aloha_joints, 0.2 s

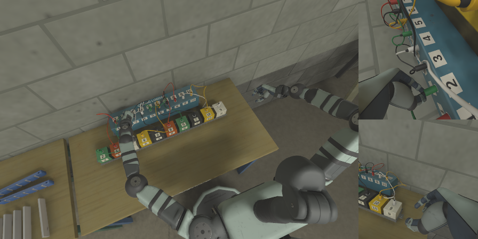R joints 166 32 -20 109 -21 -20 -3, 507 -307 1066, 7 57 -82, 99 -13 -1, 16, tips 13 20 104, 12 59 105, 6 37 63, -8 34 55. L joints 91 42 74 51 17 0 -142, 757 388 948, 62 49 -61, -65 76 -4, 0, tips 8 -31 103, 14 -44 105, 5 -38 53, -8 -36 47. Torso joints 701. Base. Camera 119 223 1915, 45 -12 -89, -37 -93 -6
[1.592, 0.730, 1.299, 0.882, 0.302, -0.003, -2.470, 0.00, 0.008, -0.031, 0.103, 0.014, -0.044, 0.105, 0.005, -0.038, 0.053, -0.008, -0.036, 0.047, 2.892, 0.559, -0.345, 1.904, -0.361, -0.341, -0.060, 0.19, 0.013, 0.020, 0.104, 0.012, 0.059, 0.105, 0.006, 0.037, 0.063, -0.008, 0.034, 0.055, 0.701, 0.000, 0.000, 0.000]

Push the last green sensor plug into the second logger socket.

[1.554, 0.701, 1.284, 0.827, 0.304, -0.034, -2.469, 0.00, 0.015, -0.050, 0.096, 0.018, -0.024, 0.095, 0.005, -0.038, 0.053, -0.008, -0.035, 0.047, 2.881, 0.553, -0.332, 1.893, -0.357, -0.344, -0.049, 0.20, 0.013, 0.019, 0.105, 0.012, 0.059, 0.105, 0.006, 0.037, 0.063, -0.008, 0.034, 0.055, 0.699, 0.000, 0.000, 0.000]
